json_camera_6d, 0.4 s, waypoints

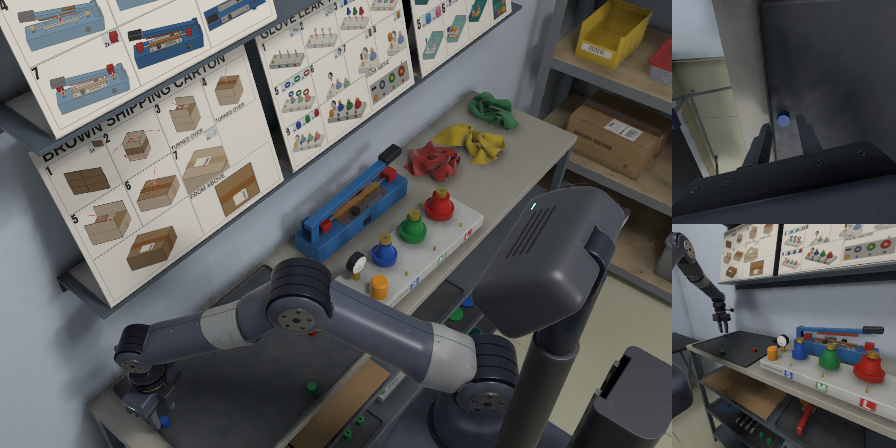R -345 375 1356, 0 70 71, 45 -64 63, 36. Base. Camera 2114, 0 -70 -71
{"arm": {"position": [-0.345, 0.375, 1.356], "rotation": [-0.895, -0.315, 0.316, 0.446, -0.636, 0.630], "gripper": 0.036}, "base": [0.000, 0.000, 0.000]}

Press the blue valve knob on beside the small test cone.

{"arm": {"position": [-0.345, 0.389, 1.370], "rotation": [-0.892, -0.320, 0.318, 0.452, -0.633, 0.628], "gripper": 0.036}, "base": [0.000, 0.000, 0.000]}
